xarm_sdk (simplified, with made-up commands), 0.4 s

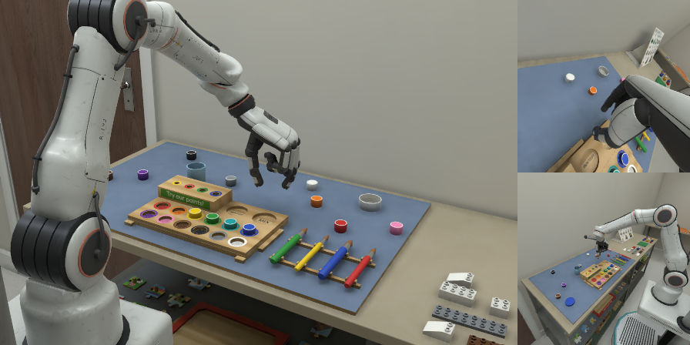R 660 -97 96, -3 4 -100, 33 -94 -5, 25, tips 21 34 176, 21 99 178, 9 62 105, -14 57 94, -30 55 85. Base. Camera -509 -580 677, 84 37 -41, 41 -91 1
arm.set_servo_cartesian([660.0, -97.1, 95.9, -177.3, 0.6, 19.6])
arm.set_gripper_position(154)
arm.move_thumb(20.9, 34.1, 176.0)
arm.move_index(21.4, 98.7, 178.3)
arm.move_middle(9.1, 61.6, 105.3)
arm.move_ring(-13.9, 57.1, 93.8)
arm.move_little(-29.9, 55.1, 84.8)
base.move(0.0, 0.0, 0.0)

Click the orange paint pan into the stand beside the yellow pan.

arm.set_servo_cartesian([720.8, -164.2, 81.0, -179.7, 0.4, 19.6])
arm.move_thumb(20.8, 34.2, 176.0)
arm.move_index(21.6, 98.5, 178.4)
arm.move_middle(8.9, 61.7, 105.5)
arm.move_ring(-13.9, 57.1, 93.9)
arm.move_little(-29.5, 55.2, 84.9)
base.move(0.1, 0.0, 0.0)
